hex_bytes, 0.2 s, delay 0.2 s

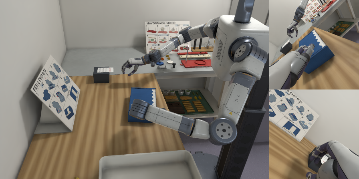R -47 700 1388, -52 85 -5, -85 -52 -8, 28, tips 15 25 124, 24 68 125, 6 68 125, -10 40 66, -22 39 59. L 48 708 876, 1 98 18, -6 18 -98, 30, tips 55 -104 74, 26 -143 97, 4 -154 102, -18 -145 97, -40 -123 85. Base. Camera 797, 1 51 86, 100 -1 0

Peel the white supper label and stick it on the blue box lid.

6CC84D85F6D2803805B498008008008008008008008008008008008008008008007E77EB7FB800800800B0F800800800800800800800800800800800800800800800800800800
